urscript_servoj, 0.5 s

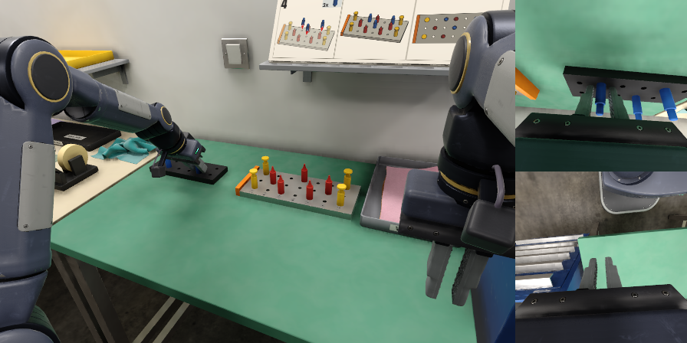R joints 14 -15 21 108 -14 88 7, 285 -253 172, 0 0 -100, 0 100 0, 13. L joints -16 32 -36 88 18 27 -29, 623 318 35, 57 0 -82, 0 100 0, 24. Torso joints 390. Base. Camera 4 -190 451, 77 40 -49, 43 -90 -7
servoj([0.2476, -0.2671, 0.3733, 1.8901, -0.2492, 1.5398, 0.1275]) # right
rq_move(224) # right
servoj([-0.2842, 0.5653, -0.6367, 1.5386, 0.3123, 0.4634, -0.5015]) # left
rq_move(198) # left
set_torso([0.390])
set_base([0.000, 0.000, 0.0000])

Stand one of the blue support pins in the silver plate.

servoj([-0.2874, 0.5627, -0.6404, 1.5354, 0.3092, 0.4706, -0.4986]) # left
rq_move(254) # left
set_base([0.000, 0.000, -0.0002])
